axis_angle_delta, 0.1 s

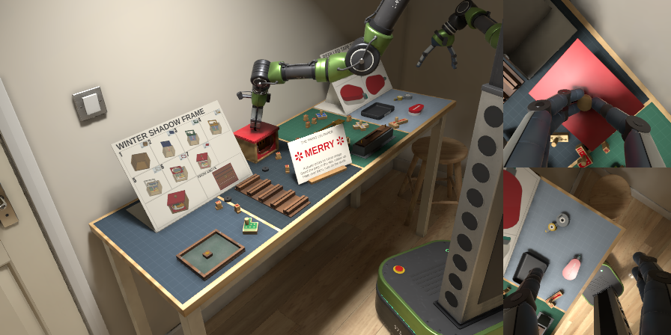R 501 -256 1016, 13 0 -99, -51 -86 -6, 126, tips 0 -75 146, 12 74 147, -12 74 147. L 485 619 946, 5 20 -98, 91 -42 -4, 10, tips 0 13 144, 12 -13 147, -12 -15 147. Base. Camera -852 1083 1590, 82 -26 -51, -36 -93 -9

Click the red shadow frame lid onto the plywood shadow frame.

right position: 0.0 0.0 0.0; rotation: 0.73 -0.69 -0.03 0.1
left position: 0.0 -0.1 -0.5; gripper: 0.0; thumb: 0.0 -2.1 -1.0; index: 0.0 1.8 -0.8; middle: 0.0 1.8 -0.8
base: 0.0 0.0 0.0
